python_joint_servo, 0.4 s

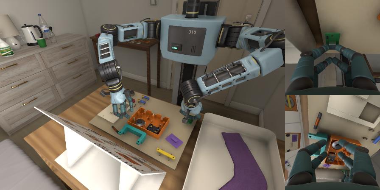R joints 95 28 -105 75 -71 73 28, 542 -105 98, -7 20 -98, -97 -26 2, 28, tips 19 -22 131, 19 22 131, -19 22 131, -19 -22 131. L joints 104 35 -126 102 122 -76 143, 357 150 60, -47 0 -88, 1 -100 0, 11, tips 19 13 131, 19 -14 131, -19 -6 128, -19 6 128. Torso joints 630. Base. Camera 914 242 563, -67 -45 -59, -53 85 -4
right.servo_j([1.655, 0.492, -1.838, 1.306, -1.242, 1.281, 0.480])
right.gripper.move(0.028)
right.move_thumb(0.019, -0.022, 0.131)
right.move_index(0.019, 0.022, 0.131)
right.move_middle(-0.019, 0.022, 0.131)
right.move_ring(-0.019, -0.022, 0.131)
left.servo_j([1.816, 0.603, -2.192, 1.774, 2.126, -1.335, 2.493])
left.gripper.move(0.011)
left.move_thumb(0.019, 0.013, 0.131)
left.move_index(0.019, -0.014, 0.131)
left.move_middle(-0.019, -0.006, 0.128)
left.move_ring(-0.019, 0.006, 0.128)
torso.move(0.630)
base.move(0.000, 0.000, 0.000)

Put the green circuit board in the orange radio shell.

right.servo_j([1.685, 0.401, -1.931, 1.044, -1.311, 1.351, 0.847])
right.move_thumb(0.019, -0.023, 0.131)
right.move_middle(-0.019, 0.023, 0.131)
right.move_ring(-0.019, -0.023, 0.131)
left.servo_j([1.794, 0.342, -2.108, 1.570, 2.087, -1.525, 2.152])
left.gripper.move(0.000)
left.move_thumb(0.019, 0.003, 0.127)
left.move_index(0.019, 0.002, 0.124)
left.move_middle(-0.019, 0.001, 0.124)
left.move_ring(-0.019, -0.002, 0.125)
